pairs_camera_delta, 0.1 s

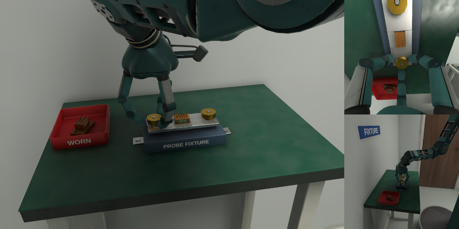R -36 2 557, 3 87 48, -43 45 -78, 40, tips 0 -29 153, 24 14 152, -25 14 152. Base. Camera 326, -4 -88 -48

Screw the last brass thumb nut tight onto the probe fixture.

position x=+0 y=-11 z=-7 thumb thumb_x=+0 thumb_y=+0 thumb_z=+0 index index_x=+0 index_y=+0 index_z=+0 middle middle_x=+0 middle_y=+0 middle_z=+0 | base forward=+0 left=+0 turn_left=+0.0
